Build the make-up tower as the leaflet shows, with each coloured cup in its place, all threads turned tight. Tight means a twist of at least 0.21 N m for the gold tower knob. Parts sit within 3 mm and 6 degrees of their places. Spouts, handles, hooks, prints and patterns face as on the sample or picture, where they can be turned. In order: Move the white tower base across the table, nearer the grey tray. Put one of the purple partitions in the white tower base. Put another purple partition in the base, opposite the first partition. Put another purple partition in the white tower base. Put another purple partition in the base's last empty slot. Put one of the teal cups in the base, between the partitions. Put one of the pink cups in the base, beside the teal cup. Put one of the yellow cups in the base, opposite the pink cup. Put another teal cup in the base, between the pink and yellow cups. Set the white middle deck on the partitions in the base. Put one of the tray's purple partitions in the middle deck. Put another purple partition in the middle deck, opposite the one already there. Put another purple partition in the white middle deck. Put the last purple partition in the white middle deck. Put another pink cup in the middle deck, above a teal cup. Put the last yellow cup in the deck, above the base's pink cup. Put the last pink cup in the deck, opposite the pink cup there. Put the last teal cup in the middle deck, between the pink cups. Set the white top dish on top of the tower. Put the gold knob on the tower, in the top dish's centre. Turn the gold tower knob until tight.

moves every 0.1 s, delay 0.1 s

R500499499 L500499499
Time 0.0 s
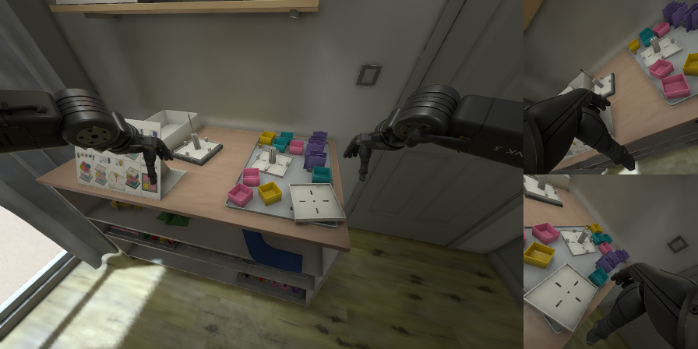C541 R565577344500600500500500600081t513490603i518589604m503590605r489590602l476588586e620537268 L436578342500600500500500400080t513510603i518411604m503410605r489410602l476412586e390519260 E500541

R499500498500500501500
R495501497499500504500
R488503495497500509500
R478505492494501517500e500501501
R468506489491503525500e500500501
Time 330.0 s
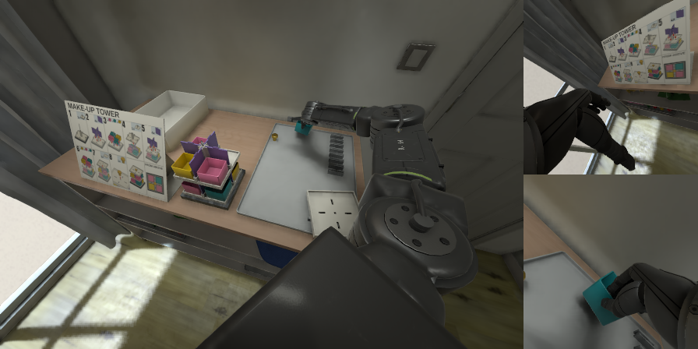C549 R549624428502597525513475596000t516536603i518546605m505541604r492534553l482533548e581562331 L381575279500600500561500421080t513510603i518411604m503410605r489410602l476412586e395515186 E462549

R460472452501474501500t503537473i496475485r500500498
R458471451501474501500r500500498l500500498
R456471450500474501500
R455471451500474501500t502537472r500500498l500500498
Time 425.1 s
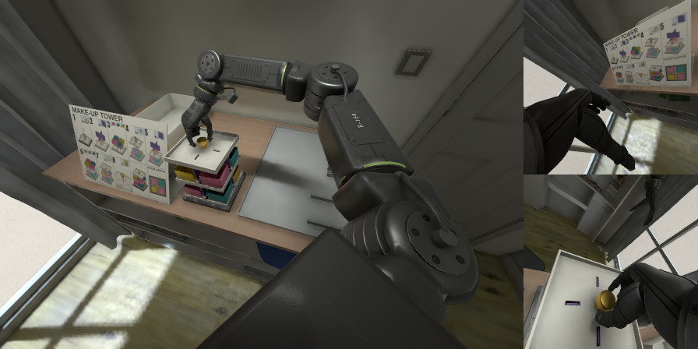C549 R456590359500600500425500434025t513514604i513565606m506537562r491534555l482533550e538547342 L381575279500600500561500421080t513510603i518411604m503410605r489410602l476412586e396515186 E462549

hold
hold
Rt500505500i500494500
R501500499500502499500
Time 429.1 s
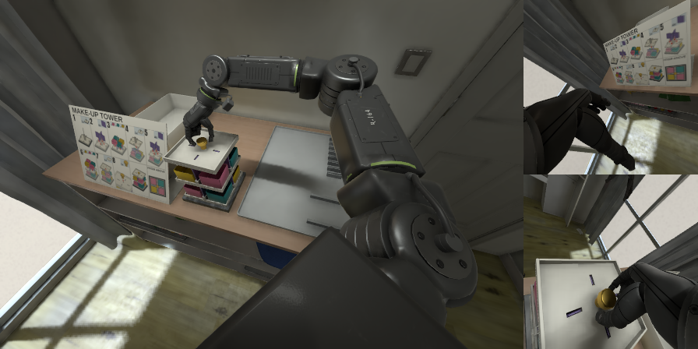C549 R456591359501600501414502448024t513514604i513565605m505537562r492534554l482533549e540546342 L381575279500600500561500421080t513510603i518411604m503410605r489410602l476412586e395515186 E462549

hold
R502499499500496500500
hold
R501500500
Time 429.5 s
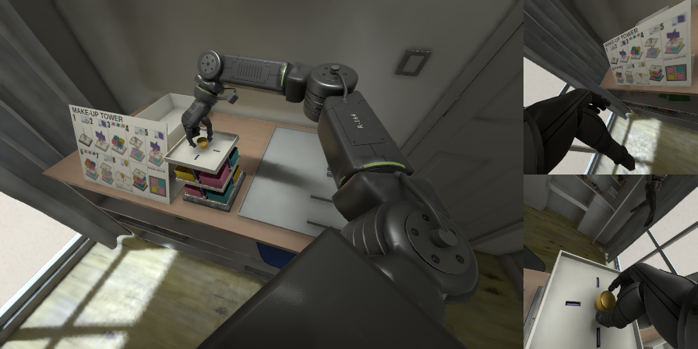C549 R456590359499600500425499434024t513514604i513565605m505537562r492534555l482533550e538547343 L381575279500600500561500421080t513510603i518411604m503410605r489410602l476412586e396515186 E462549

hold
hold
Rt500502500i500498500
Rt500505500i500495500
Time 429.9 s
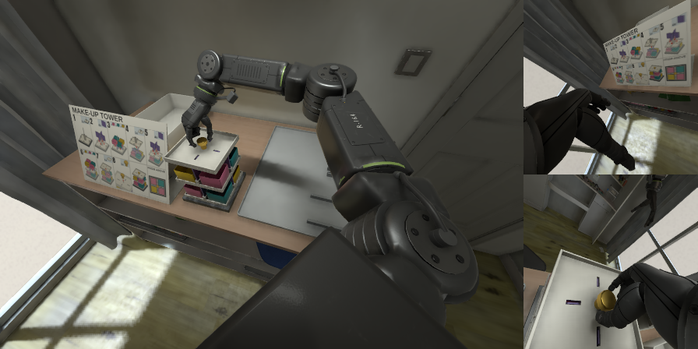C549 R456591359500600500425500434024t513514604i513565605m505537562r492534555l482533550e538547342 L381575279500600500561500421080t513510603i518411604m503410605r489410602l476412586e396515186 E462549

R502500499501502500500
Rt500504500i500495500
R501500499500505500500t500504500i500495500
R501500499500522499500t500499500i499497500
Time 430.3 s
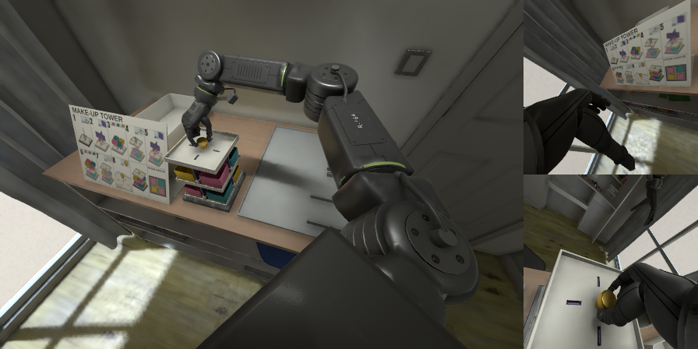C549 R456591359500600500424500435018t512518604i513560606m505537562r492534555l482533550e538547342 L381575279500600500561500421080t513510603i518411604m503410605r489410602l476412586e396515186 E462549

R501500499500542499500t500505499i500493498m500500499
R501500499500558500500t501512497i501487496m500500497r500500498l500500498
R501499499500566501500t502518495i502482494
R501498498500568502500m500500497r500500497l501500498
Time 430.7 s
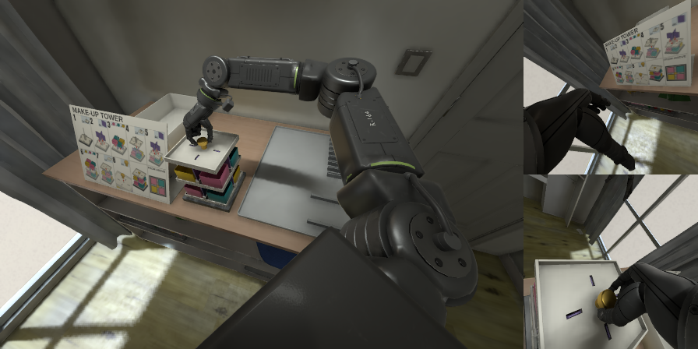C549 R456591359503600501401503484016t512520604i512559605m505537560r492534554l482533548e548543342 L381575279500600500561500421080t513510603i518411604m503410605r489410602l476412586e396515186 E462549

R501498498500569502500i503482495m500500497l501501498
R500498498500569502500t502516496r500500498
R500498499501569502500m500500497r500500498l500500498
R500498499501569501500r500500498l500500498
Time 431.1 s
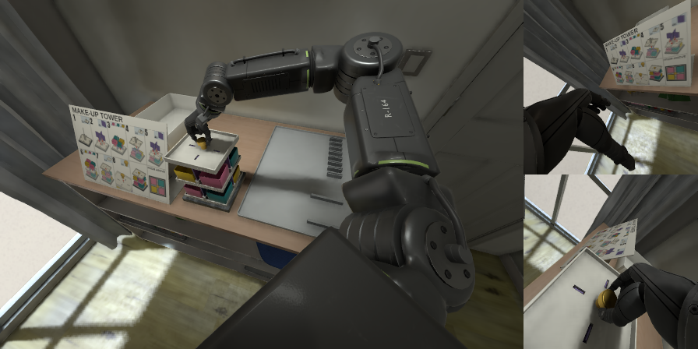C549 R456591358502600498417503556015t511521604i513559605m505537557r492534551l483533546e549533339 L381575279500600500561500421080t513510603i518411604m503410605r489410602l476412586e396515186 E462549

R500498499502570501500
R500498500502570501500t504516496m500500498r500500498l500500498
R500498500502568500500
R500498500502551500500
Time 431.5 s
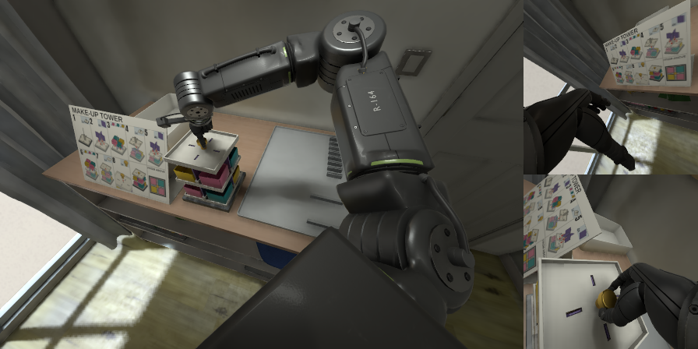C549 R456591359500600498479502598015t511520604i514558605m505537555r492534549l482533544e536528337 L381575279500600500561500421080t513510603i518411604m503410605r489410602l476412586e396515186 E462549

R500498499502530500500t504517496m500501498r499501499l500501499
hold
R501498499
hold
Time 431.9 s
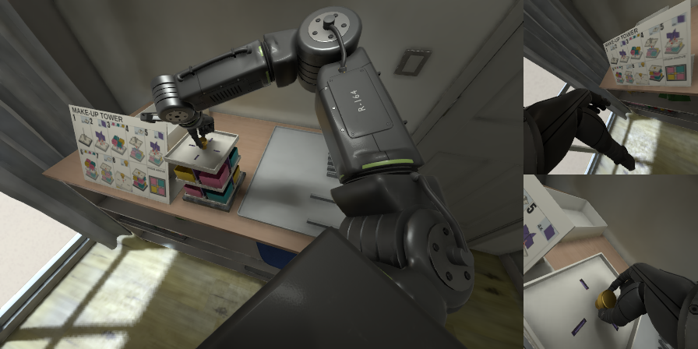C549 R456591359499600499505501600016t511520604i514558605m505538553r491534548l482534543e529528336 L381575279500600500561500421080t513510603i518411604m503410605r489410602l476412586e396515186 E462549

Rt505518495r500501499l500501499
Rt503510498i501490498e496493496
R500498499501499499500t500501500i500499500r500499500l500499500
R500497499501488499500t500499500i500501500r500499501l500499501e503488495
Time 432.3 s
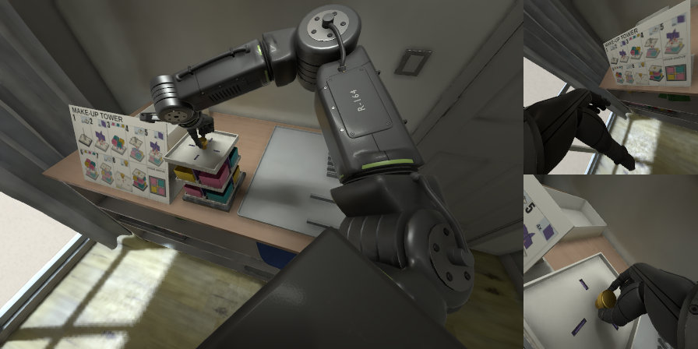C549 R456591359500600500505500600017t511519604i514559606m505538553r491535547l482535543e529526335 L381575279500600500561500421080t513510603i518411604m503410605r489410602l476412586e396515186 E462549

R500498499500468500500t500498500i500501500
R501499499500449500500t500498500i500502500
R502499499500437500500t500497500i500502500
R503499499500432500500t500496500i500504500
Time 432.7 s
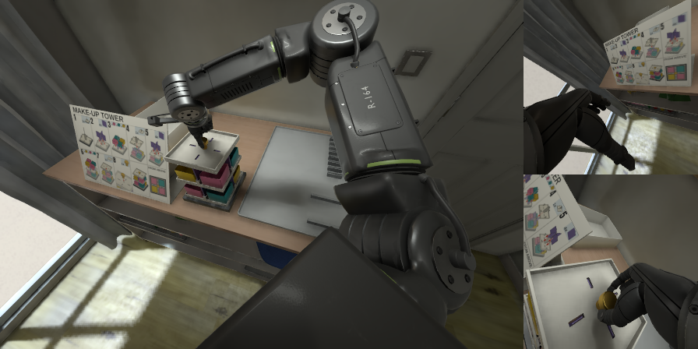C549 R456591359501600499462501592020t511517604i513561606m505538553r491534548l481534544e539526337 L381575279500600500561500421080t513510603i518411604m503410605r489410602l476412586e396515186 E462549

R503499499500431501500t501497500i500503500m500499503r500500502l501500501e542522507
R502499500500430501500m500500505r500500503l501499503
R501498500500430502500i499501500m500500505r500499503
R500498501500430503500m500500505r500500505
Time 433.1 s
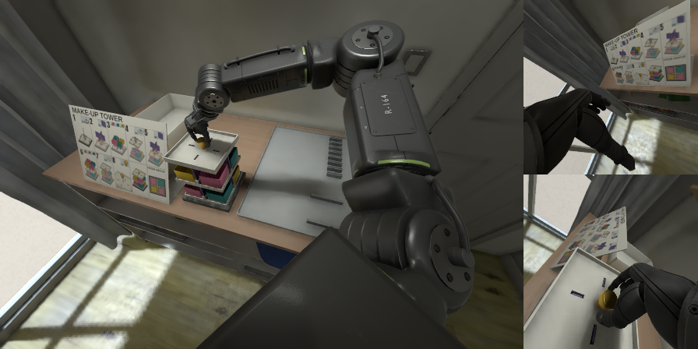C549 R456591358503600499408503539024t512514604i513564606m505538557r492534551l482533546e550534339 L381575279500600500561500421080t513510603i518411604m503410605r489410602l476412586e395515186 E462549

R501498501500430503500t501500500m500500504l500499502
R501499501500430503500m500499504l500499502
R501499499499429502500l500500501e460526507
R500499498499439502500r500500501l500500501
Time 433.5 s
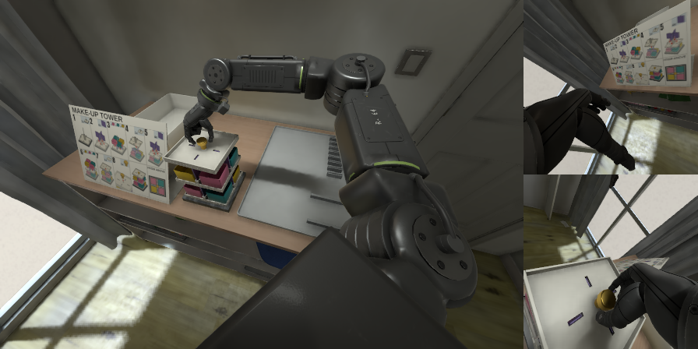C549 R456591359502600501407502464024t512514604i513565606m505537561r492534555l482532548e545545342 L381575279500600500561500421080t513510603i518411604m503410605r489410602l476412586e395515186 E462549

R500498497499459502500m500500501l500500501
R500498497499479502500
Rl501500501
R502499499
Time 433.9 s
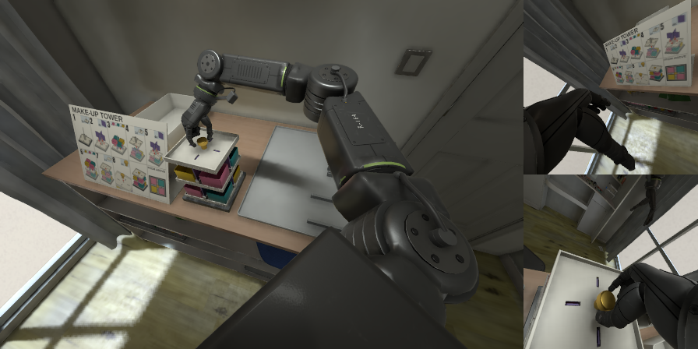C549 R456590358500600500425500434024t512514604i512565606m505537562r492534555l482532549e538548342 L381575279500600500561500421080t513510603i518411604m503410605r489410602l476412586e396515186 E462549

hold
hold
Rt500502500i500497500
R501501500501501499500t500505500i500494500
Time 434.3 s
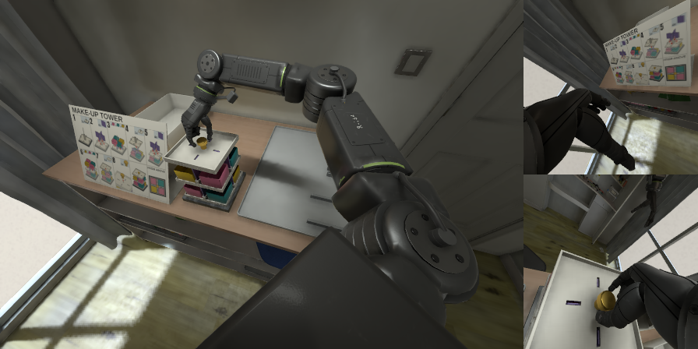C549 R456590359500600500425499433024t513514604i513564606m505537562r492534555l483532549e538548342 L381575279500600500561500421080t513510603i518411604m503410605r489410602l476412586e396515186 E462549

R501501500501502499500
R501501500501503499500t500504500i500494500
R501500499500505500500t500504500
R501500500500522500500t500503500i500495499
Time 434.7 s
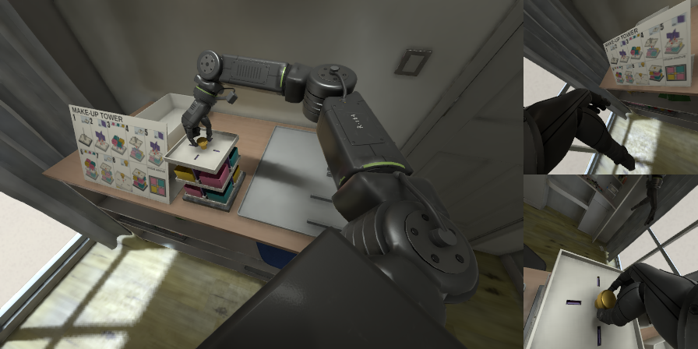C549 R456591359501600500424501436018t512518605i513560606m505537562r492534555l483532549e538548343 L381575279500600500561500421080t513510603i518411604m503410605r489410602l476412586e396515186 E462549

R501500500500542500500t501510498i502489497m500500498r500500498l500501499
R501500500501558500500t502516496i503482495m500500497l500500498
R502500499500565501500t502517495i502482494r500500497
R501499498500568501500t502517495i502480494m500500497l501500498
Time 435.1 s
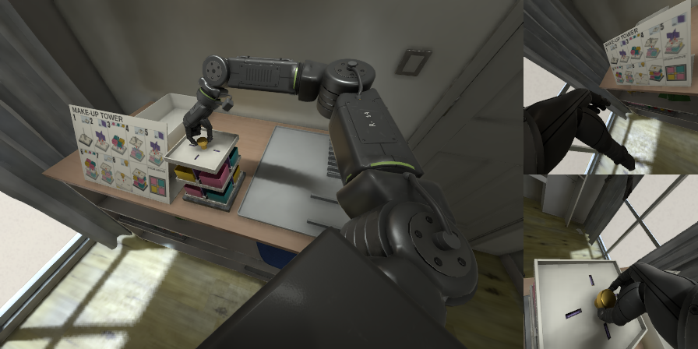C549 R456591359503600501401503484015t512520604i514559605m505537560r492534554l482533548e548544342 L381575279500600500561500421080t513510603i518411604m503410605r489410602l476412586e396515186 E462549

R501499498500569502500m500500497r500500498l501500498
R500499498500569502500r500500498
R500499498501569502500m500500497r500500498l500500498
R500499499501569502500
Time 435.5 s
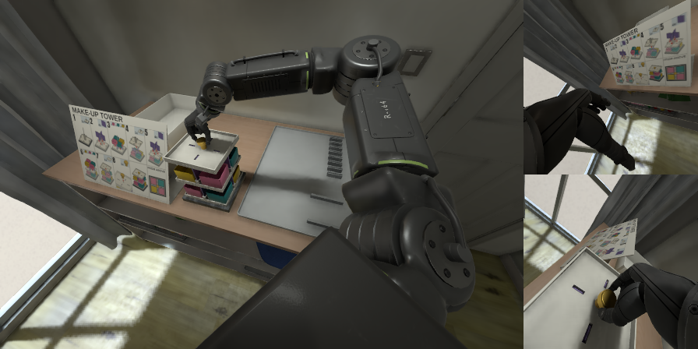C549 R456591359502600498417503556015t511520604i513559605m505537557r492534551l483533546e549534339 L381575279500600500561500421080t513510603i518411604m503410605r489410602l476412586e396515186 E462549

R500499500502570501500t504517496i502481494m500500498r500500498l500500498
R500499500502570501500m500500498r500500498l500501499
R500499500502568500500
R500499499502551500500
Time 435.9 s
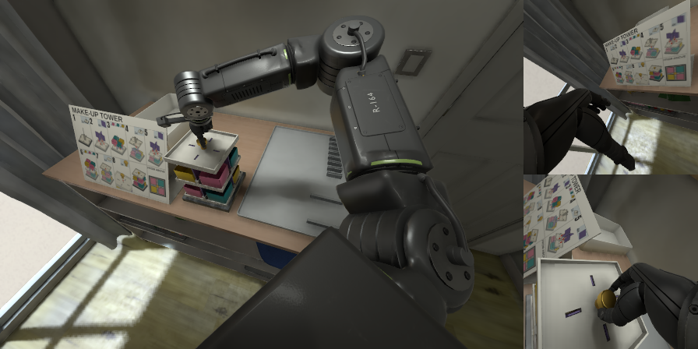C549 R456591359500600498479502598016t512519604i512558605m505537554r492533549l482533544e536530338 L381575279500600500561500421080t513510603i518411604m503410605r489410602l476412586e396515186 E462549

R500499499502530499500t504518495i503482495m500501499r500501499l500501499
hold
hold
hold
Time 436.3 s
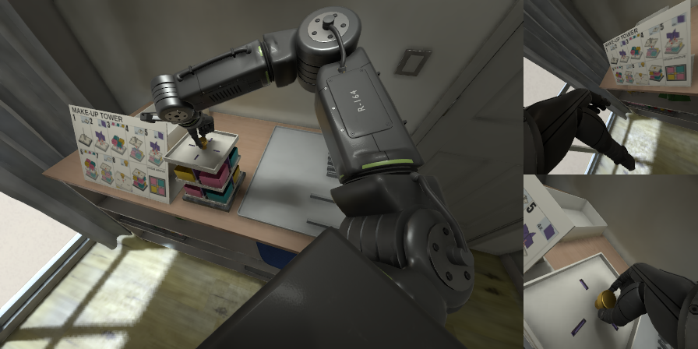C549 R456591359500600499505501600016t512519604i512558605m505538553r492534548l482534543e529527336 L381575279500600500561500421080t513510603i518411604m503410605r489410602l476412586e396515186 E462549

Rr500501499l500501499
R500499499500500500500t502510498i501490498e497495497
R499498499500499500500t500501500i500499500r500499500l500500501e497492496
R499498499501488500500t500499500i500501500r500499501l500499501e504489496
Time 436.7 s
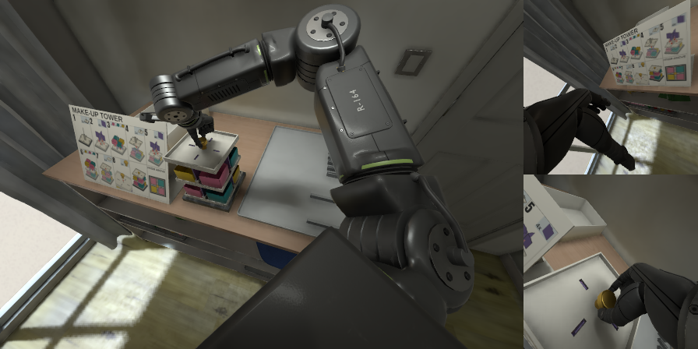C549 R456591359500600499505501600017t511519604i512559606m505538553r492535548l482535543e528526336 L381575279500600500561500421080t513510603i518411604m503410605r489410602l476412586e396515186 E462549

R500498499500468500500t500498500i500501500
R501499499500449500500t501498500i501502500
R502499499500437500500t500497500i500502500
R503499499500432501500t501496500i501505500m500499503r500500502l500500501
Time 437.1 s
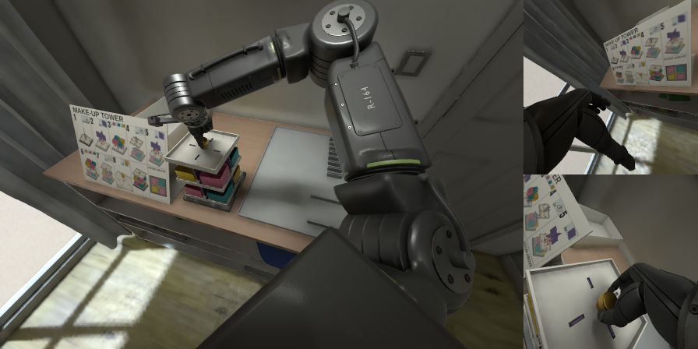C549 R456591359501600499462501592021t511516604i512561606m505538553r492534549l482534544e539527337 L381575279500600500561500421080t513510603i518411604m503410605r489410602l476412586e396515186 E462549

R503499499500431501500t501497500i500504500m500500505r500500503l501499503e542522507
R502499500501430501500m500500505r500499503l500499503
R501498501501430502500m500500505r500499503l501498503
R500498501500430502500m500500504r500500502l501499502
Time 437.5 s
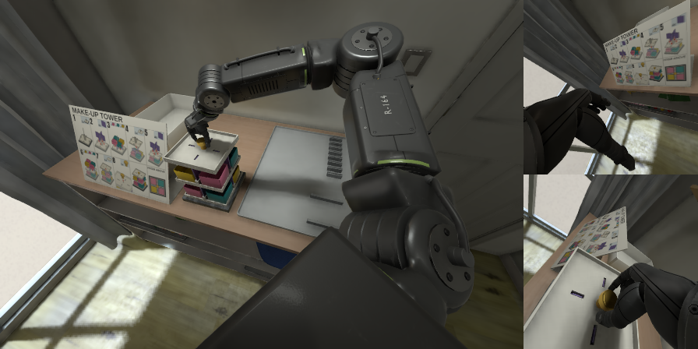C549 R456591358503600499408503539025t512514604i513565606m505537558r492533552l482533547e550534339 L381575279500600500561500421080t513510603i518411604m503410605r489410602l476412586e395515186 E462549

R501498501500430502500m500499504r500500502l501499502
R501499500499430502500
R501499499499429502500r500500502l500500501e462525506
R500499498499439503500
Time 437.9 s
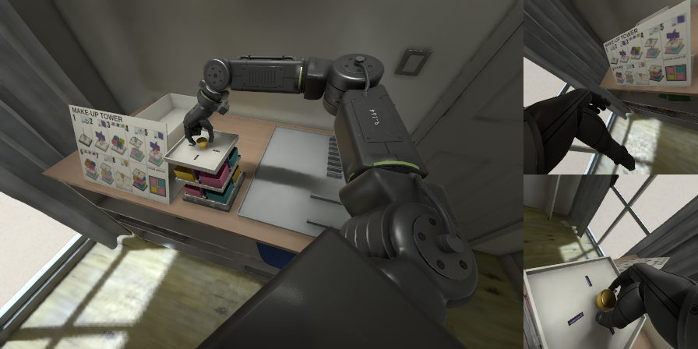C549 R456591359503600501407503464025t512513604i513565606m505536562r492533554l483532549e545545342 L381575279500600500561500421080t513510603i518411604m503410605r489410602l476412586e395515186 E462549

R500498498499459503500
R500498498499479502500l500500501
R501499498
Rl500501501
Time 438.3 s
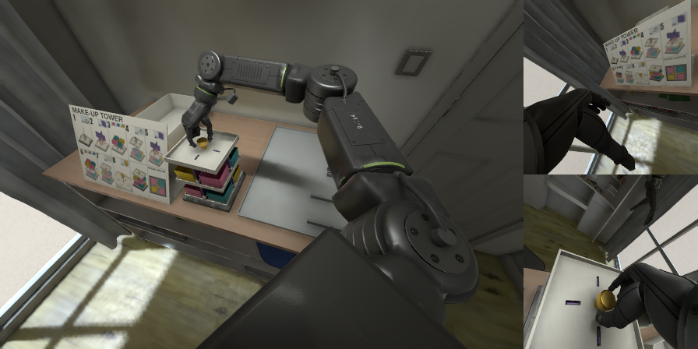C549 R456591359500600500425500434025t512513604i513565606m505536562r492533555l482532549e538548343 L381575279500600500561500421080t513510603i518411604m503410605r489410602l476412586e396515186 E462549

hold
Rt500502500i500497500
R501500499501501499500t500505500i500494500
R502500499501502499500i500494500
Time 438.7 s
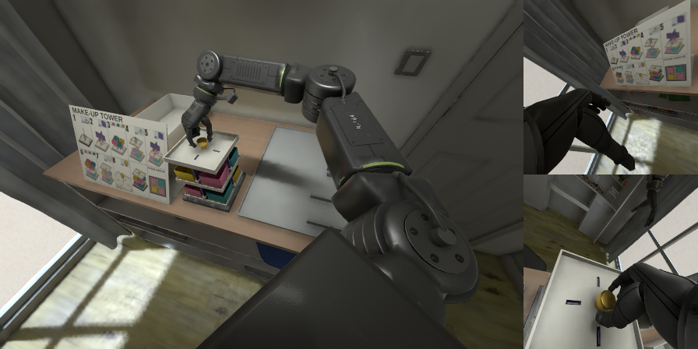C549 R456591359500600500425500433022t512515604i513563606m505536562r492533555l482533550e537548342 L381575279500600500561500421080t513510603i518411604m503410605r489410602l476412586e396515186 E462549

R502500499501503500500t500505500i500493500
R502500499500505500500t500504500i500493500
R501500500500522500500t500501500i500496499
R501500500500542500500t501508498i501490497m500500499r499501499l500500499
